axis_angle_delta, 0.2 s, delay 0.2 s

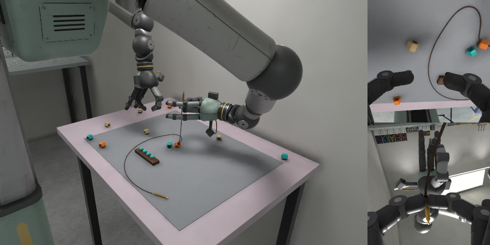R 435 -13 149, -33 94 -1, -94 -33 1, 0, tips 0 -12 129, 23 78 145, 0 5 130, -23 77 145. L 371 99 99, -10 -24 -96, 18 -96 22, 33, tips 0 26 129, 23 -102 129, 0 -25 130, -23 -102 130. Base. Camera -137 -668 487, 60 67 -43, 75 -66 2

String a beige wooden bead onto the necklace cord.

right position: 0.1 -0.2 0.0; thumb: 0.0 0.5 -0.2; index: 0.0 0.0 0.0; middle: 0.0 -0.7 -0.4; ring: 0.0 0.0 0.0
left position: -1.0 1.1 -4.5; rotation: 0.74 -0.30 -0.60 24.6; gripper: 3.3; thumb: 0.0 0.0 0.0; index: 0.0 0.0 0.0; middle: 0.0 0.0 0.0; ring: 0.0 0.0 0.0
base: 0.0 0.0 0.0
